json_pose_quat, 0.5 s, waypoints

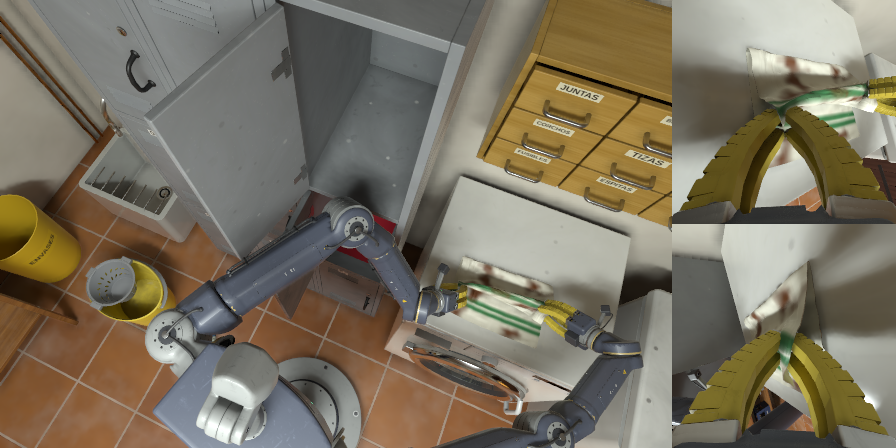R 731 -440 905, 23 76 -61, -20 -58 -79, 0. L 628 -215 897, 69 -35 -64, 12 -81 57, 0. Camera 132 -128 2229, 31 25 -92, 60 -80 -1
{"right": {"position": [0.731, -0.440, 0.905], "rotation": [0.437, -0.887, 0.142, -0.058], "gripper": 0.000}, "left": {"position": [0.628, -0.215, 0.897], "rotation": [0.260, 0.890, 0.164, 0.338], "gripper": 0.000}}

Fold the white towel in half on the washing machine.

{"right": {"position": [0.704, -0.449, 0.890], "rotation": [0.434, -0.895, 0.084, -0.063]}, "left": {"position": [0.600, -0.222, 0.888], "rotation": [0.263, 0.907, 0.139, 0.299]}}
